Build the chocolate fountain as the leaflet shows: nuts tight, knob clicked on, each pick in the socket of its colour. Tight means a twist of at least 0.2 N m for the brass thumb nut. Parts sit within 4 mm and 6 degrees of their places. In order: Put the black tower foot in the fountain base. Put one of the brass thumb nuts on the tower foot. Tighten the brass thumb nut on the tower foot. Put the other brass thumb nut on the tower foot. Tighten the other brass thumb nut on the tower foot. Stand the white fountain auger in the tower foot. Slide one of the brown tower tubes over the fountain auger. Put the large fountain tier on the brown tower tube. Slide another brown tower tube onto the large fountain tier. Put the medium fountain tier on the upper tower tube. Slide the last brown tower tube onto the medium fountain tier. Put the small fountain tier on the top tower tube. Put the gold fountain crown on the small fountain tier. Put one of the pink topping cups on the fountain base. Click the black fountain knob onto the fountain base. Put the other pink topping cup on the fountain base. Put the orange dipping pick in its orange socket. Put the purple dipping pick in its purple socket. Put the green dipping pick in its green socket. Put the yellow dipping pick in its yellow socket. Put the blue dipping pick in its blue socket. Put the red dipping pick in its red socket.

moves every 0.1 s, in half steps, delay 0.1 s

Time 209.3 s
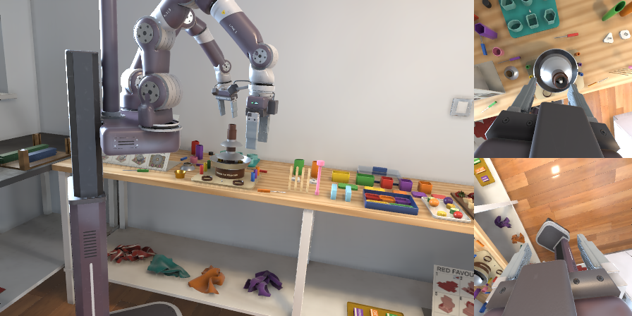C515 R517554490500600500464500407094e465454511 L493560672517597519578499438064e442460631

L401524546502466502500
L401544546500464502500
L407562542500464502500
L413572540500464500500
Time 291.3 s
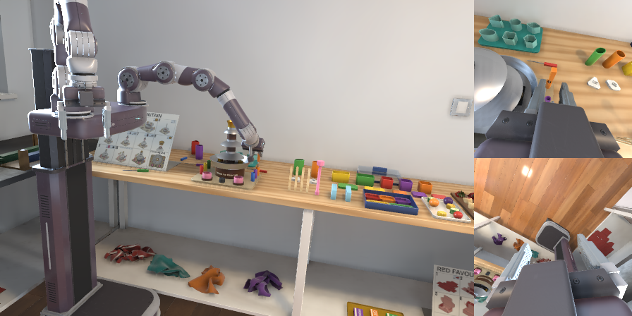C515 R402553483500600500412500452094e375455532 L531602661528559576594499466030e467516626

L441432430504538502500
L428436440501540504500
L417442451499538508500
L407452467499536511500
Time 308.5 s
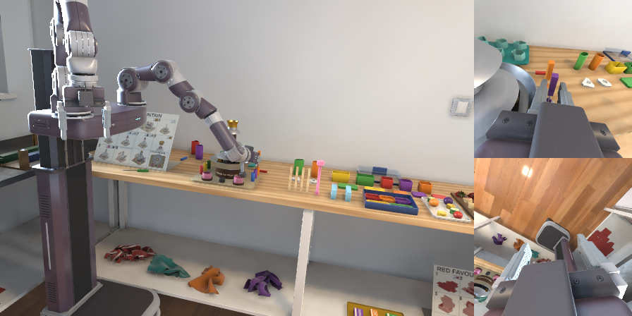C515 R402553483500600500412500452094e376454531 L531608660549532581586499449024e456541625

L485490481
L471482464496490498500
L459476453495480497506
L446472449492472496500
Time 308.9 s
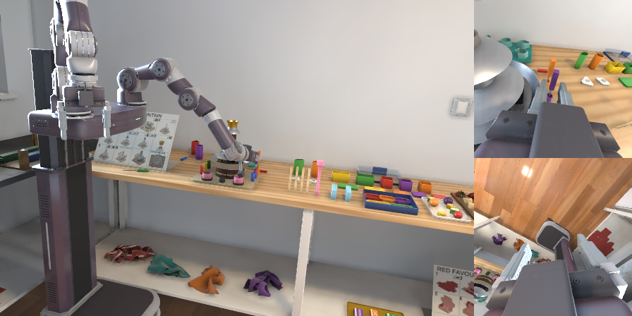C515 R402553483500600500412500452094e376454531 L527606655546533583588497453024e455538623

L436470449491466495500
L425468458489462493500
L417470467489460493500
L413472478489460493500
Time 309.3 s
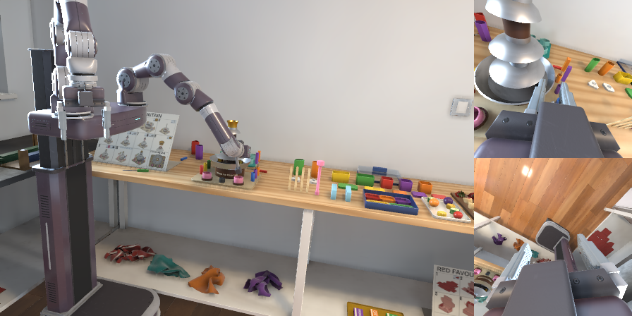C515 R402554483500600500412500452094e376454531 L513600645527537589596491475030e453532615

L411474485491462495500
L407478493489462496500
L405480500488462494500e478462505
Re502498496 L404484505489460493500e478462510
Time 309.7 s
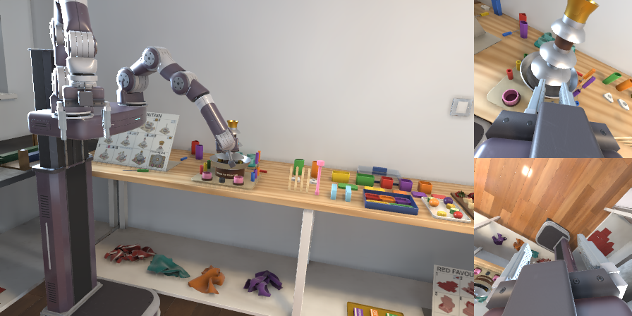C515 R402554483500600500412500452094e376454531 L494595642505544590599486501030e450522612

L404488511489460493500
L403494514489460496500
L404496515489460496500
L405500520491460495500
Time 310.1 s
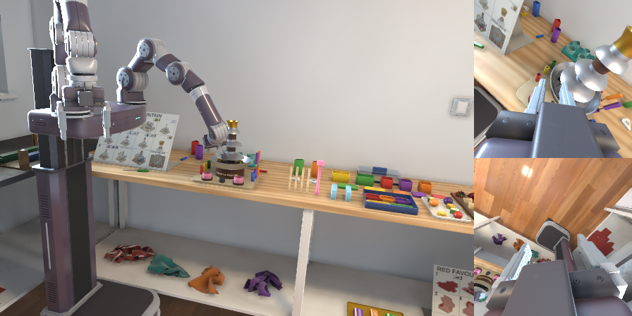C515 R402554483500600500412500452094e376454531 L475593644484551585594482529030e445514615

L407502521489462493500
L408506523488462494500
L408508526488460494500
L410512526491460495500e474480541
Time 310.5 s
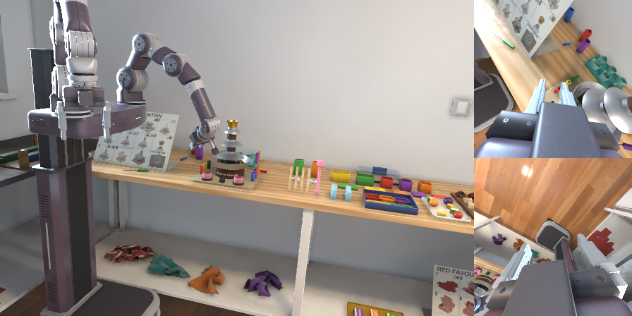C515 R402554483500600500412500452094e376454531 L456594648465558573582482554030e441506620

Re500506503 L412514525491462495500e480478539
Re500506503 L410518526488462494500e490472539
Re498504501 L413520526488462494500e499472540
Re498504501 L416522527491462495500e498480542
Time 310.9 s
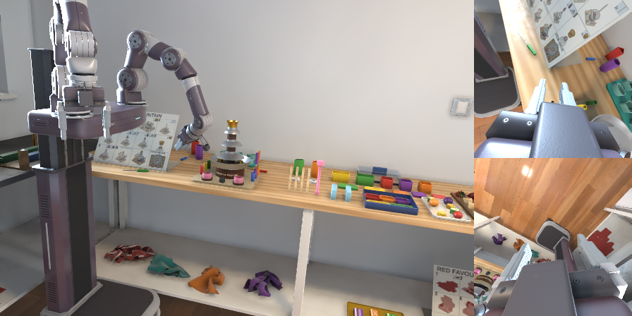C515 R402553483500600500412500452094e376455531 L438598654450565557564483575030e437500628

L419524527491464495500
L420528528489464493500
L422530527489464493500
L425532527489464493500
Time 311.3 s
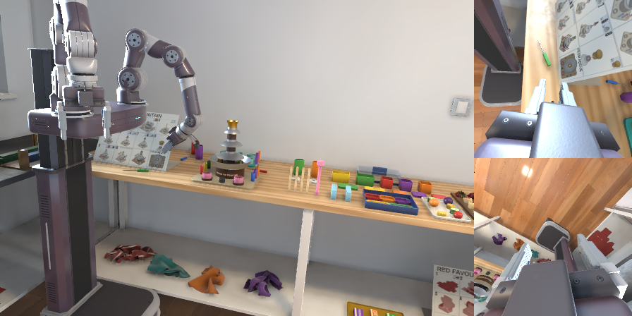C515 R402553483500600500412500452094e376455532 L421604659440571537541487590030e435498638

L426534526489464493500
L429538527489464493500
L430540525489464493500
L435542524491466495500
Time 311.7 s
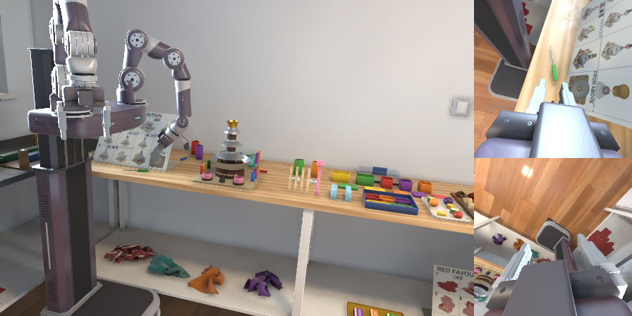C515 R402553483500600500412500452094e376455532 L406612665436576514514494599030e432500652

L441544522491470495500
L456542515493476495500
L472536510496482495500
L487526506
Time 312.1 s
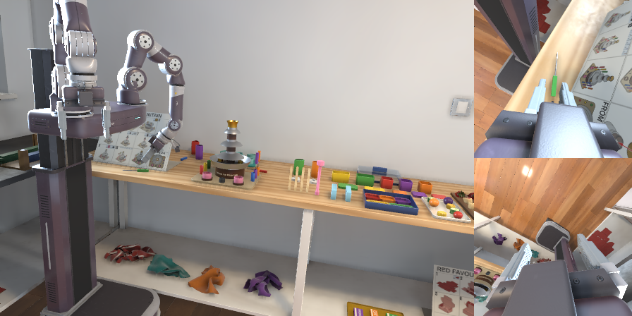C515 R402553483500600500412500452094e376455532 L395621668438578495493500600030e426506667

L497516503500498500500
L501508502
hold
hold
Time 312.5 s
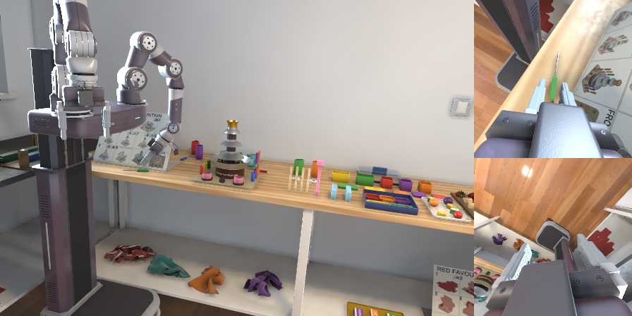C515 R402553483500600500412500452094e376455532 L394624669438578493490501599030e426510670

hold
L500500500
L501506502
L500510503
L500510503502500499500e506508508
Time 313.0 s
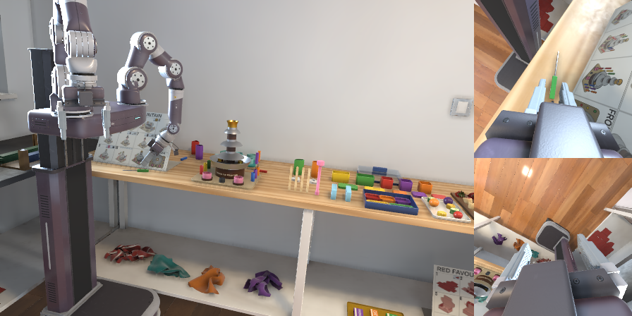C515 R402553483500600500412500452094e376455532 L394625669438578494490500600030e426511670

L503510503
L503510503
L501512502
L501512502e506510508
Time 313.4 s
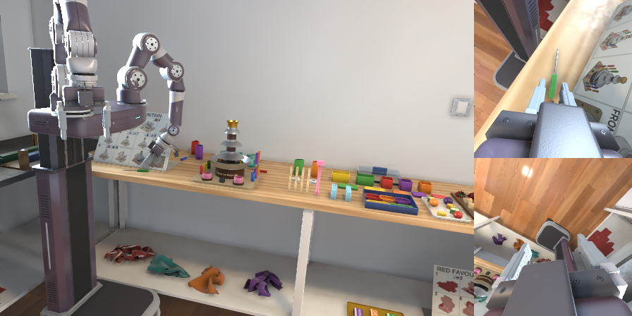C515 R402553483500600500412500452094e376455532 L394627670439579494490500600030e427513671

L501510502e509510511
L500510500499498498500e508508509
L500510500e505510509
L498510501e506510508
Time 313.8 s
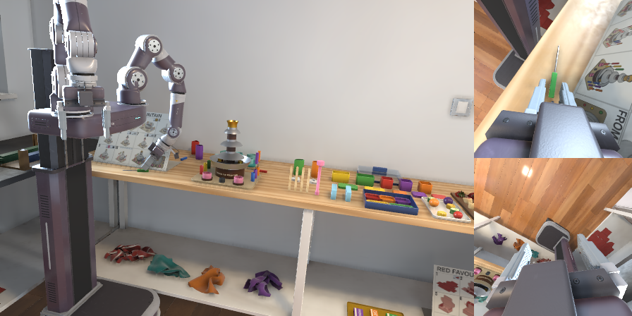C515 R402553483500600500412500452094e376455532 L395629670439579493490500599030e429515673

L498510501
L499510498
hold
hold
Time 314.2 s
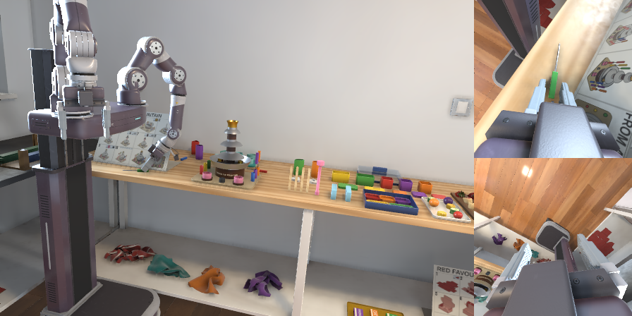C515 R402553483500600500412500452094e375456532 L394632670439579493489501599030e429517674

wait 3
L500500500
hold
L502500499
hold
hold
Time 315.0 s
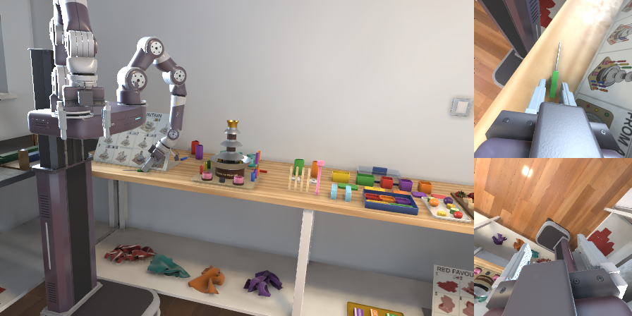C515 R402553483500600500412500452094e375456532 L395632670439579493489500599030e430518674

L498500501500500500478
hold
hold
hold
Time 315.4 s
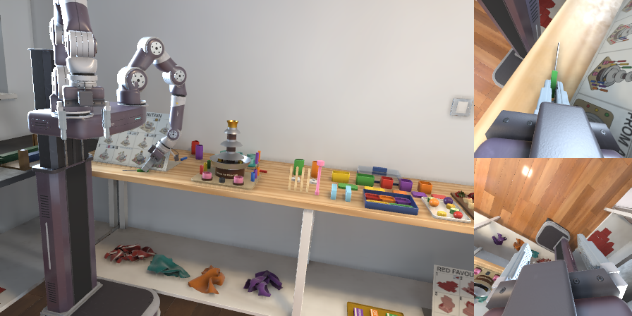C515 R402553483500600500412500452094e375456532 L395632670439579493489500599011e430518674

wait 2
L499488498
Re500498500 L500474500503500500500e507474499
Re500500500 L507460502510498500500e516460495
Re500502500 L514448504518496501500e520448486
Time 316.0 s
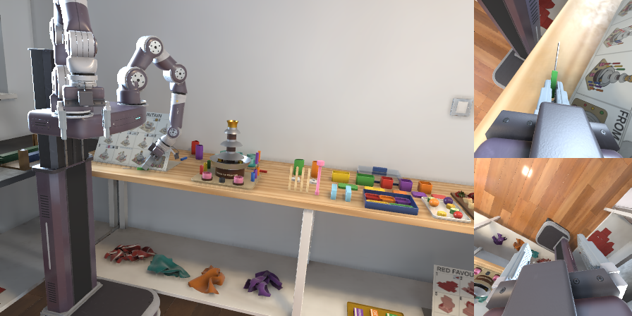C515 R402553483500600500412500452094e376456532 L395630670439579494489500599011e430515674

L523444507527492499500
L532444510534490498500
L537446511536490497500
Re500502500 L538448513535490495500e510452458
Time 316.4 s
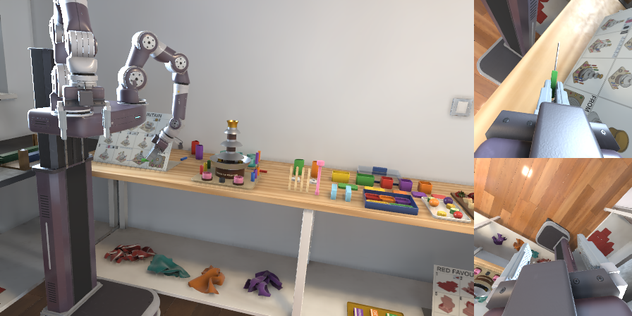C515 R402553483500600500412500452094e375456532 L401617672441580508484478596011e433504668

L541450513535490492500
L543452514535490490500
L544454513534488488500
L544456510533488486500
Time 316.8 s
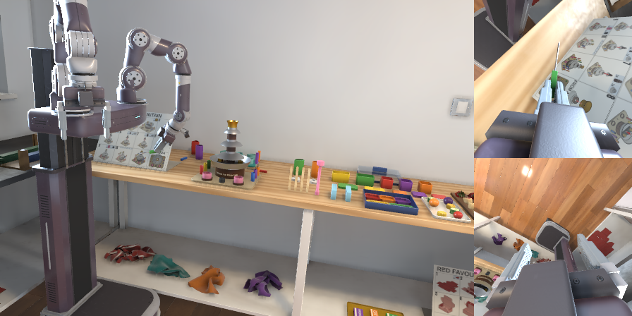C515 R402553483500600500412500452094e375456532 L410607675445580524475457587011e433494659

L546458512533490484500
L546458512532490482500
L547460511531490481500
L548462512529492479500
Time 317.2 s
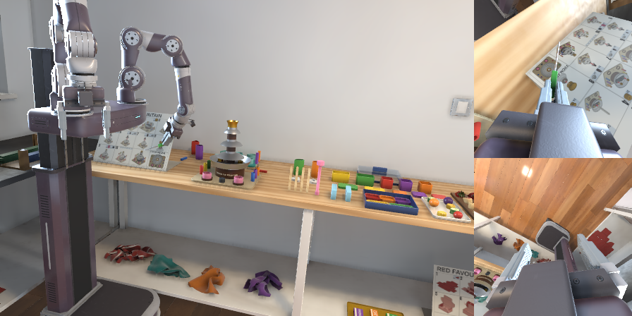C515 R402553483500600500412500452094e375456532 L419598677453579539462442572011e430487651

L550464511530492476500
L550466511528492475500
L551468513526492474500
L553470511524492473500
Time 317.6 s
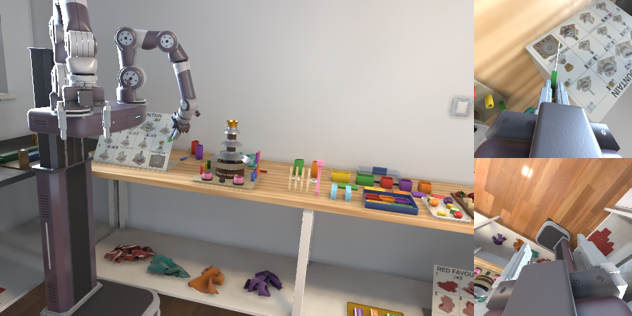C515 R402553483500600500412500452094e375456532 L429592679462577551449437558011e426483646

L554472510522492470500
L553474511522492470500
L554478513519492469500
L556480512518494468500
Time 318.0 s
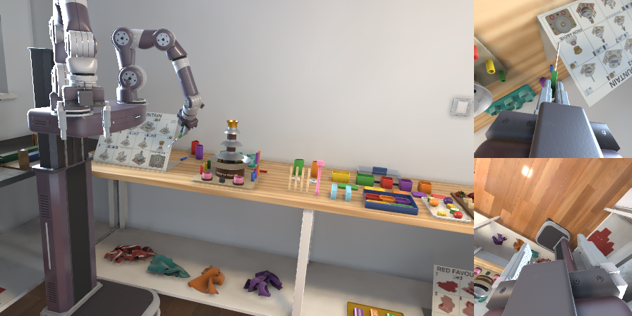C515 R402553483500600500412500452094e375456532 L440586681475575562433441545011e424481644

L557482510516494466500
L556486509515496465500
L556492509512496464500
L554496510510496464500
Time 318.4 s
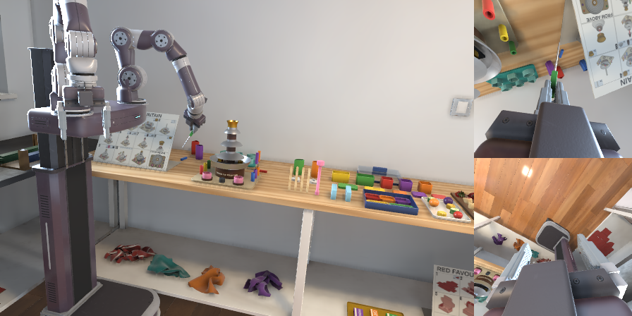C515 R402553483500600500412500452094e375456532 L454582683492570571417456534011e422483642

L556500512510496464500
L554506510508496462500
L550516508505496462500
L545524508504498463500
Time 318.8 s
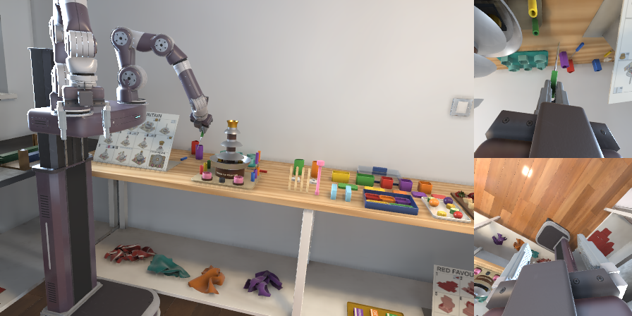C515 R402553483500600500412500452094e375456532 L464582685505566575408475529011e423487642

L533532506504498466500
L519536505502500470500
L508528501
L500518500501500494500
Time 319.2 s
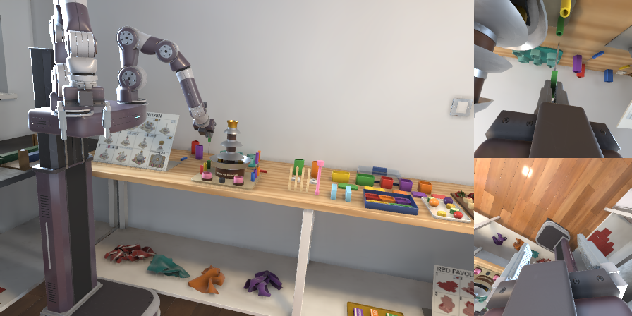C515 R402553483500600500412500452094e375456532 L472589686521561576404499527011e427493642

L497508500
hold
L498500501
hold
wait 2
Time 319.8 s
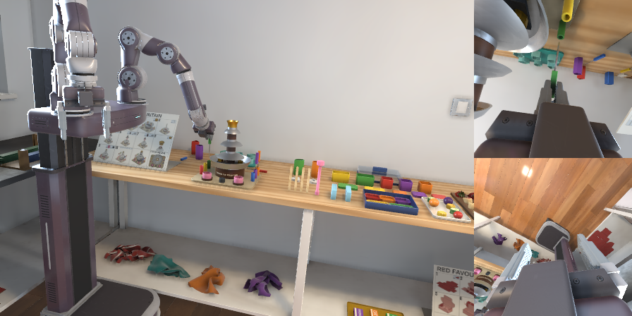C515 R402553483500600500412500452094e375456532 L472591686521561577404500527011e429495642

hold
L497498503
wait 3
L498502501
L498504504497500500500
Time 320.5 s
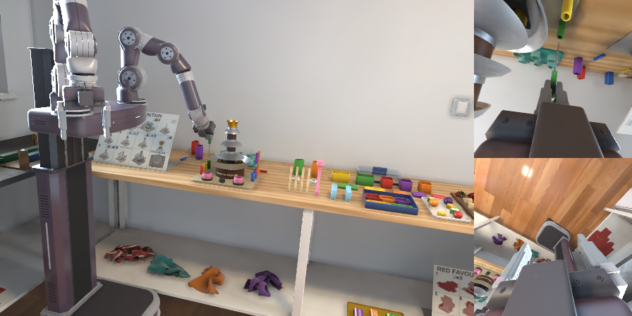C515 R402553483500600500412500452094e375456532 L472591687521561577404500527011e428495642

L498506510e505498506
L498506510e508498507
L498508507e508502504
L500510503e508506501
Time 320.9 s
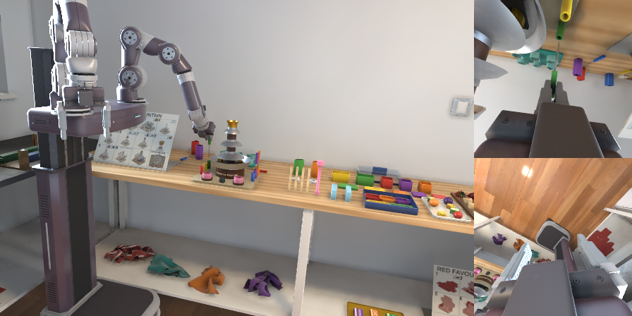C515 R402553483500600500412500452094e375456532 L472593688521562576404500527011e430495643

L500510503e508506501
L498510501e508506501
L498510501e508506501
L499512498e510508500
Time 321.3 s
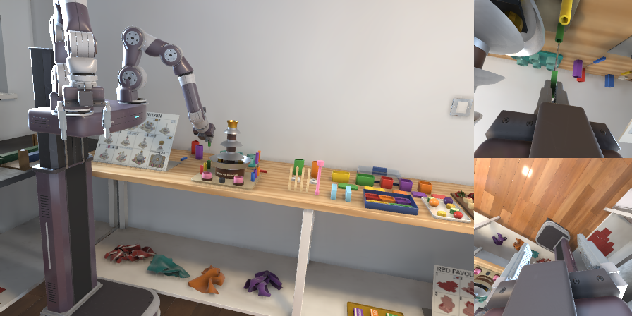C515 R402553483500600500412500452094e375456532 L472595688521562576404500527011e431496644

L500512500e510508500
L498510501e507506499
L498510501e508506501
L497510500e510508500
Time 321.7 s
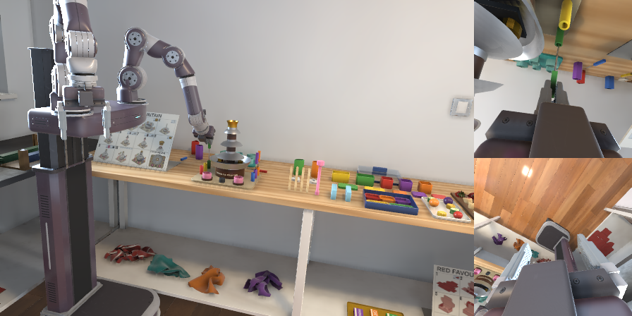C515 R402553483500600500412500452094e375456532 L472597688521561576404500527011e433498644

L497512500e508508501
L497512500e508508501
L498510501e511508501
L498510501
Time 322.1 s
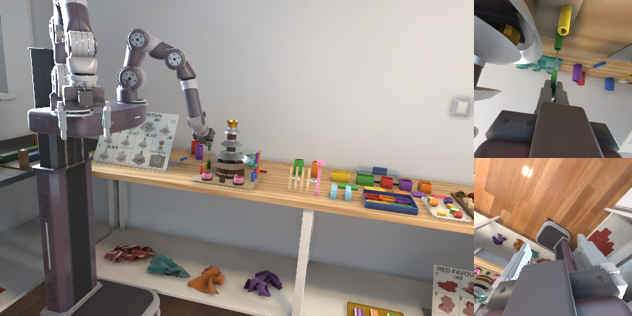C515 R402553483500600500412500452094e375456532 L472600688521561576404500527011e435500644

L498510501
L497512500
L499510498
L499510498e508508501
